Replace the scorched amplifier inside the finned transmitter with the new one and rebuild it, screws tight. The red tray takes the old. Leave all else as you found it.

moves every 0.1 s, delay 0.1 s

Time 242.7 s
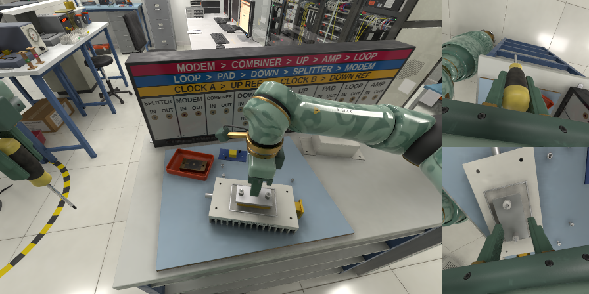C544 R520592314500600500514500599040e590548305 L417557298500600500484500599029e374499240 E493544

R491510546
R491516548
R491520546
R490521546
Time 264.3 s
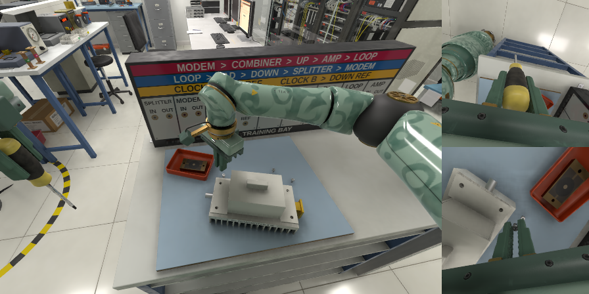C544 R499596331499600501436499577009e570542312 L417557298500600500484500599029e374499240 E493544

R499512490
R499505496
R500500499
hold
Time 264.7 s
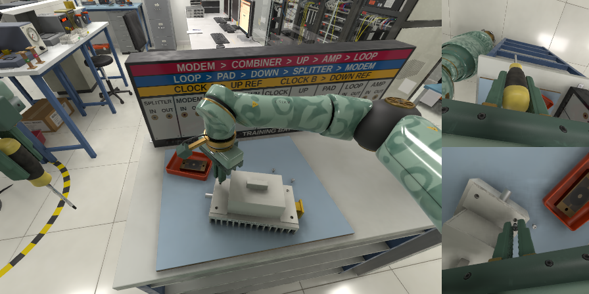C544 R498599323499600500436500577009e570545311 L417557298500600500484500599029e374499240 E493544

R500500500
R500504500
R501507500
R501507500
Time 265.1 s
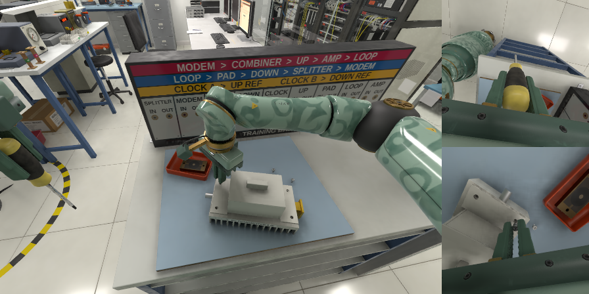C544 R498600323499600500436500577009e570545311 L417557298500600500484500599029e374499240 E493544

R500506500
R500505500
R500505500
hold
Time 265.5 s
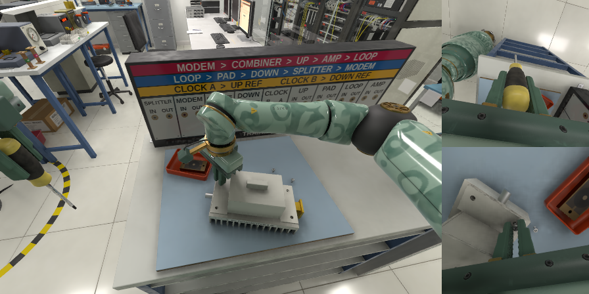C544 R498603323499600500436500577009e570547311 L417557298500600500484500599029e374499240 E493544

hold
hold
R500502499
R501505499
hold
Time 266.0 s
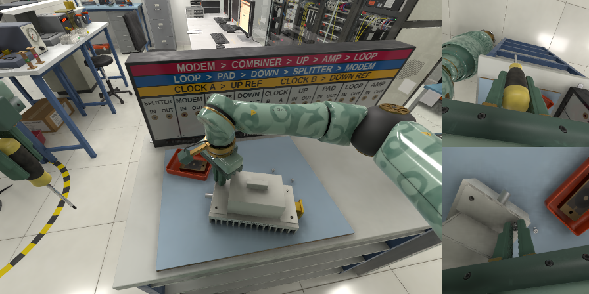C544 R498604324499600500436500577009e570548311 L417557298500600500484500599029e374499240 E493544

hold
hold
R500500500500500500511
hold
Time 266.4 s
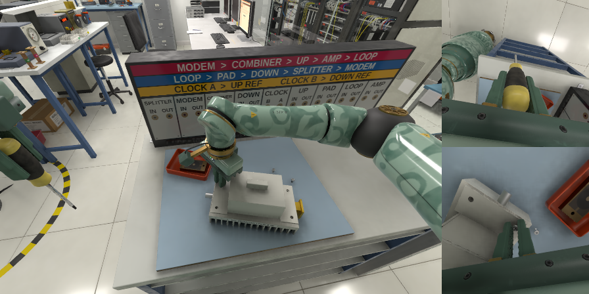C544 R499605323499600500436499577009e570549311 L417557298500600500484500599029e374499240 E493544

hold
hold
R500495499
R500487499
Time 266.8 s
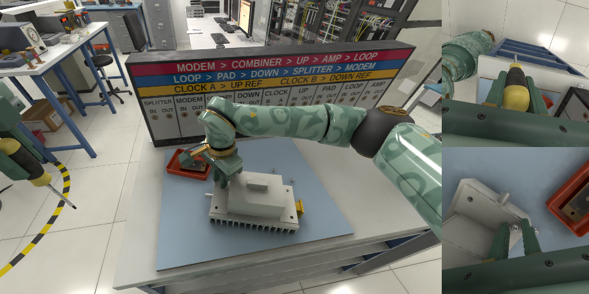C544 R499605323499600500436499577020e570549311 L417557298500600500484500599029e374499240 E493544

R500483499
R501483499
R501484501500503499500
R501485503500508499500
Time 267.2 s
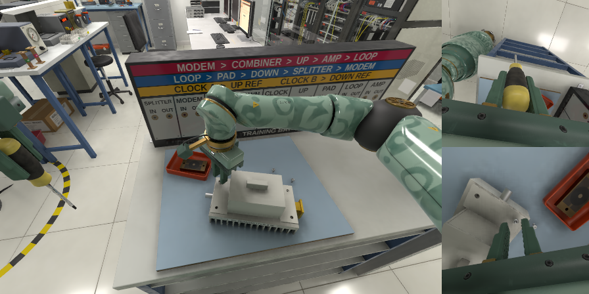C544 R499598323499600500436499577020e570545311 L417557298500600500484500599029e374499240 E493544

R501488505500513500500
R501494506500517500500
R501498507500518500500
R501499507500518500500
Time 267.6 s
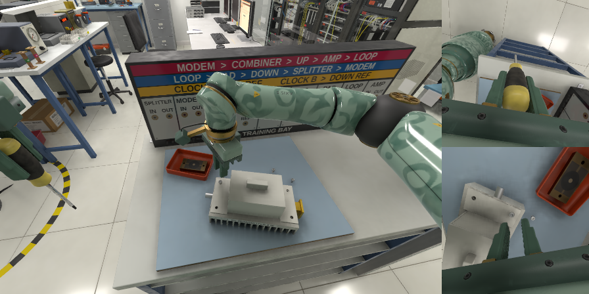C544 R499594326500600500454500589020e570543311 L417557298500600500484500599029e374499240 E493544

R502500507500519500500
R502500506500519500500
R502501507500519500500
R501503507500519500500
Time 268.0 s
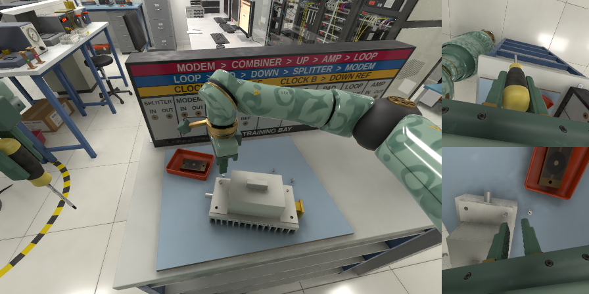C544 R500594329500600500481500598020e570544311 L417557298500600500484500599029e374499240 E493544

R501504507500518499500e498510499
R502505507500518499500e498510499
R501507507501518500500
R501510507501519500500
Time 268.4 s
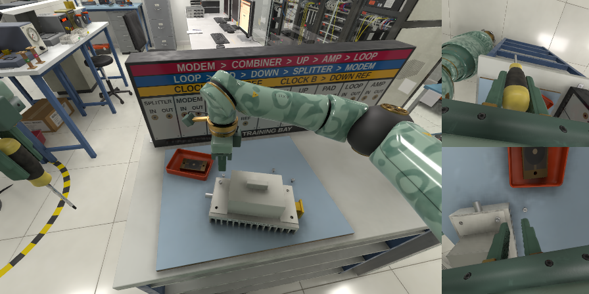C544 R500597332500600500509500600020e569548311 L417557298500600500484500599029e374499240 E493544

R501513506500519500500
R502518506500518500500
R502521507500518500500
R502523507500517500500
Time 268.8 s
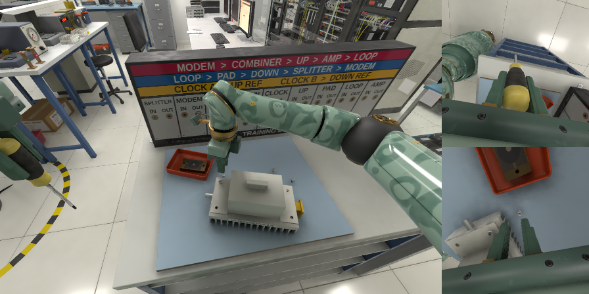C544 R501602335500600500533500594020e568553310 L417557298500600500484500599029e374499240 E493544

R501518505501513500500
hold
R500500500500501500500
R501499499
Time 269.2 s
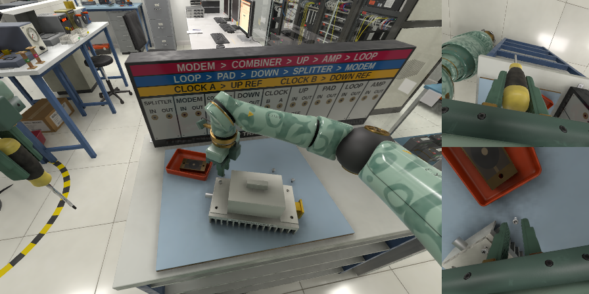C544 R501609337500600501550499587020e568558309 L417557298500600500484500599029e374499240 E493544

R501500499500500500500
R500503500
R500509500
R500513499
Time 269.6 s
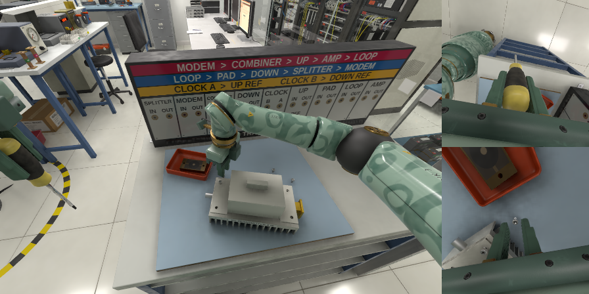C544 R501610337500600500550500587020e568558309 L417557298500600500484500599029e374499240 E493544

R500513499
R500509500
hold
hold
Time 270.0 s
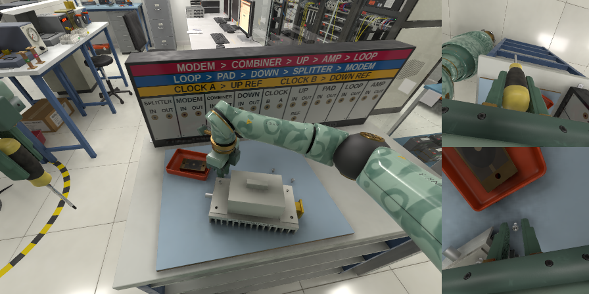C544 R501615337500600500550500587020e567561308 L417557298500600500484500599029e374499240 E493544

R500499499500500500480
hold
hold
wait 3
R500494500
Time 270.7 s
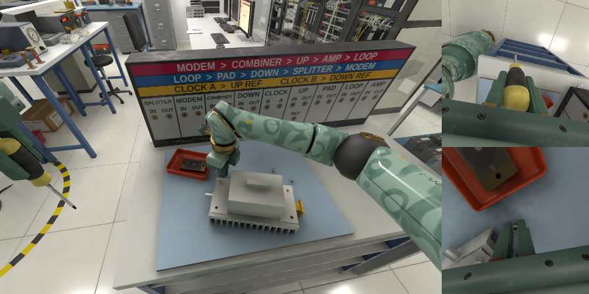C544 R501615337500600500550500587009e567562308 L417557298500600500484500599029e374499240 E493544

R500488500
R500478497
R499469492
R498462485
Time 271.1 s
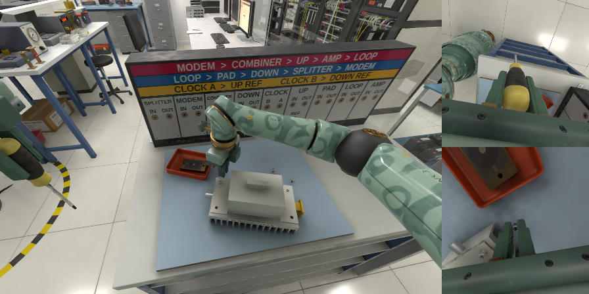C544 R501610337500600500550500587009e568559309 L417557298500600500484500599029e374499240 E493544

R497463477
R495474465
R494487455
R493495451
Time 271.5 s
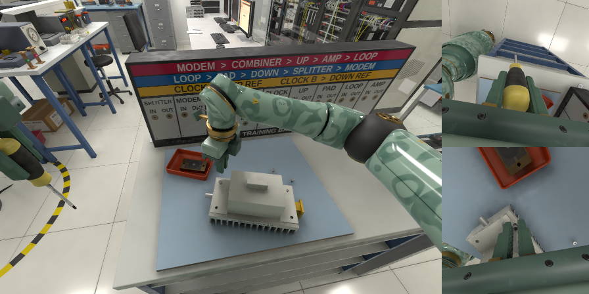C544 R499596327500600501550499587009e569552310 L417557298500600500484500599029e374499240 E493544

R493500452
R494508462
R496515473e494520496
R498511486e497517496
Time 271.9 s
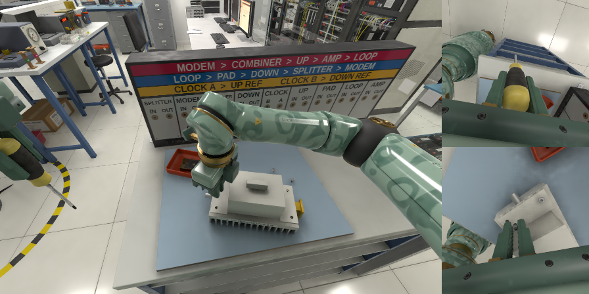C544 R497596308500600501550499587009e567555310 L417557298500600500484500599029e374499240 E493544

R499504495e499507498
hold
hold
R501503501
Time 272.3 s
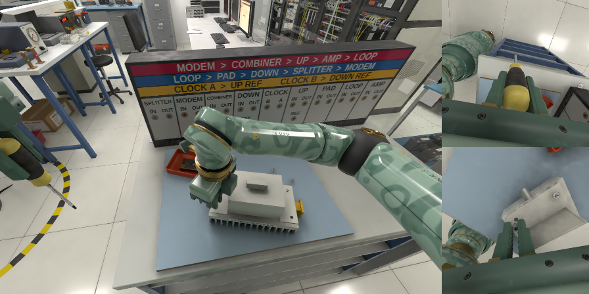C544 R496599304500600500550500587009e566559309 L417557298500600500484500599029e374499240 E493544

R501507501
R501508500
R500506500
R500506500
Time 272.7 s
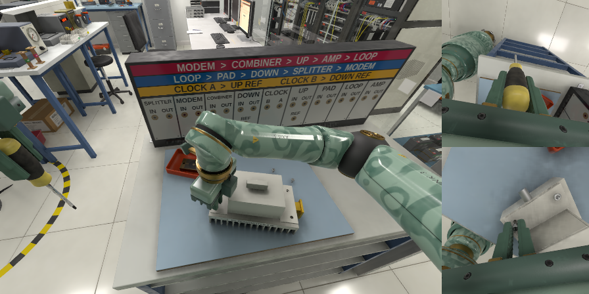C544 R496602305500600500550500587009e567561308 L417557298500600500484500599029e374499240 E493544

R500505499
R500503499
hold
hold
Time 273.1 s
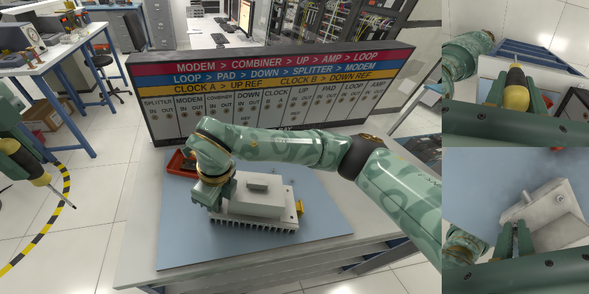C544 R496604305500600500550500587009e567562308 L417557298500600500484500599029e374499240 E493544

hold
R501502500
R501504500
R500503499
R500502499
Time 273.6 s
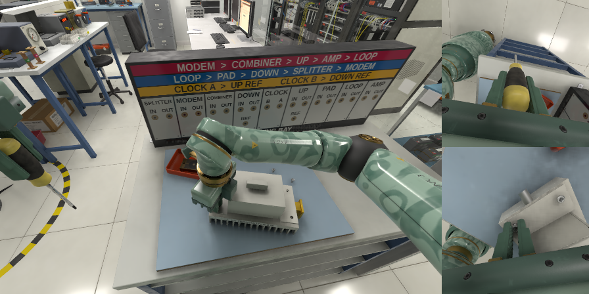C544 R496605305500600500550500587009e567563308 L417557298500600500484500599029e374499240 E493544

hold
hold
R500497499
R500492499
R500487500
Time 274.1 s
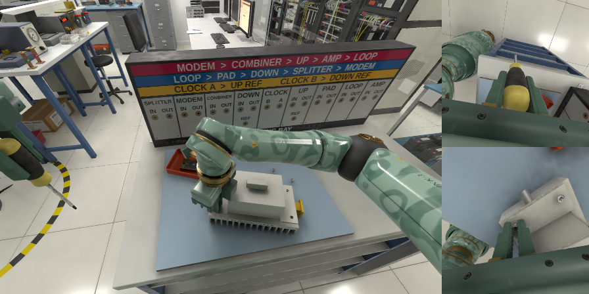C544 R496604305500600500550500587009e567562308 L417557298500600500484500599029e374499240 E493544

R500487499
R500492499
hold
hold
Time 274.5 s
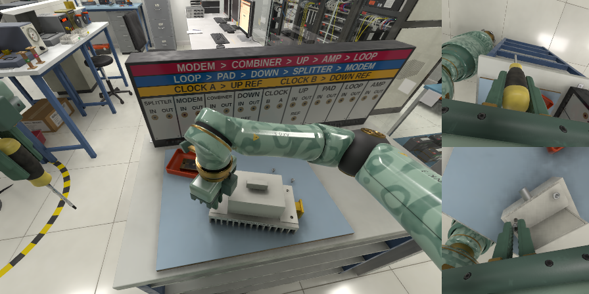C544 R496600305500600500550500587009e566560309 L417557298500600500484500599029e374499240 E493544

hold
R500503500
R500506500
R500506500
R501506500
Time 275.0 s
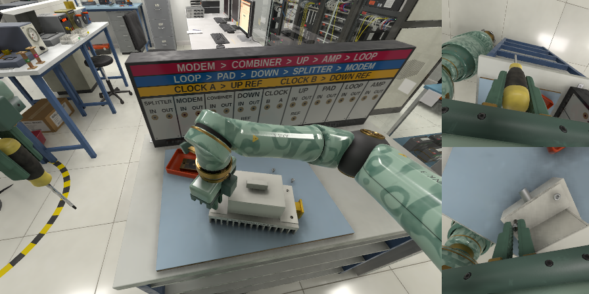C544 R496601305500600500550500587009e566560309 L417557298500600500484500599029e374499240 E493544

R501506499
R500505499
hold
R500501500
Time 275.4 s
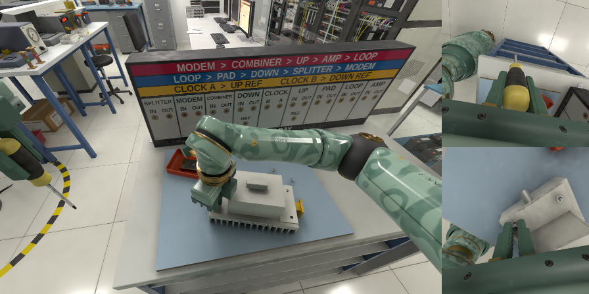C544 R496604305500600500550500587009e567562308 L417557298500600500484500599029e374499240 E493544

hold
hold
R500502499
R500504499
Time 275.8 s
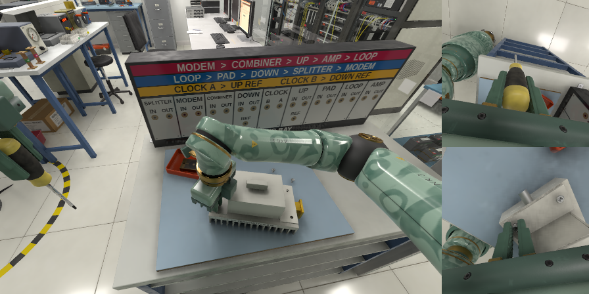C544 R496604305500600500550500587009e567562308 L417557298500600500484500599029e374499240 E493544

hold
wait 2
R501500500
hold
hold
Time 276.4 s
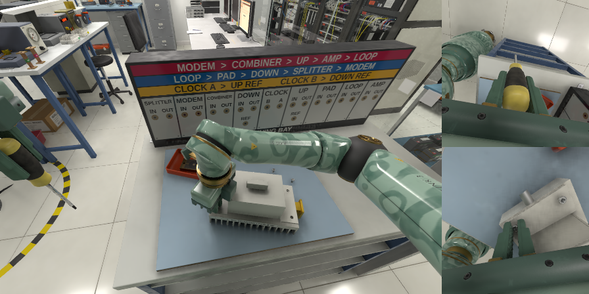C544 R496605305500600500550500587009e567563308 L417557298500600500484500599029e374499240 E493544

R501501500500500500510
hold
hold
hold
R501497499
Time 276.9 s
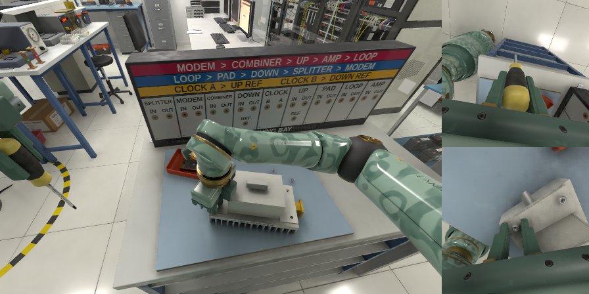C544 R496605305500600500550500587019e567563308 L417557298500600500484500599029e374499240 E493544

R501490499
R502480500
R504471501
R510464504500498500500
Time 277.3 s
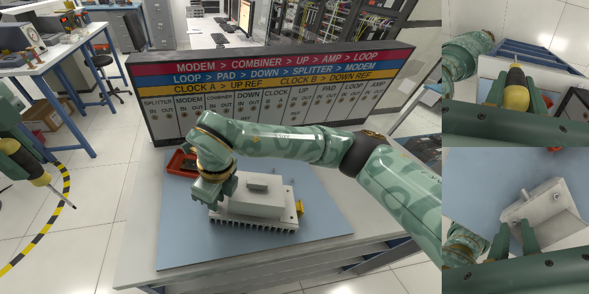C544 R496601305500600500550500587019e567560308 L417557298500600500484500599029e374499240 E493544

R517459507500496500500
R526464512500495500500
R535475516500494500500
R542485519500492500500
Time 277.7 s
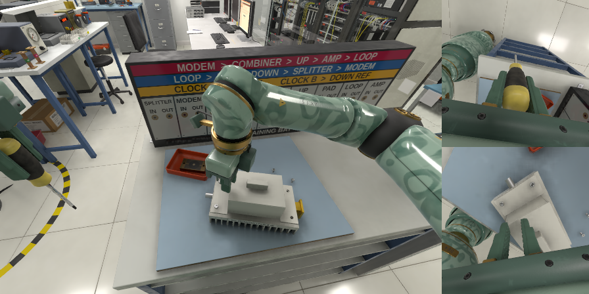C544 R505584309500600500545500589019e573549310 L417557298500600500484500599029e374499240 E493544

R545494520500492500500
R546500520500492500500
R546504520500492499500
R545509520500492499500
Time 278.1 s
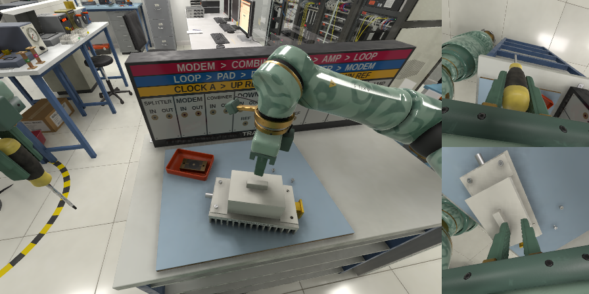C544 R525582318499600500533500594019e592544305 L417557298500600500484500599029e374499240 E493544

R543514520500492500500
R539521519500493500500
R534531516500494500500
R529537513501494500500
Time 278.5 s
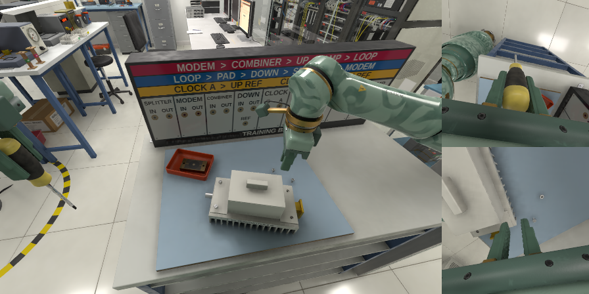C544 R543590326499600500522501597019e606545296 L417557298500600500484500599029e373499240 E493544

R526540512501495499500
R523536510501496499500
R518529508500497500500
R512518505500498500500
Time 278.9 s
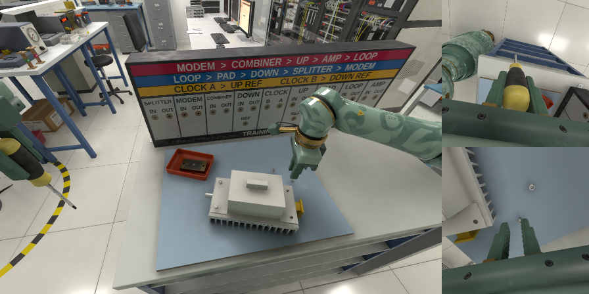C544 R554606331500600500515500599019e612551290 L417557298500600500484500599029e374499240 E493544

R505507501
R501501500501500500500
hold
hold
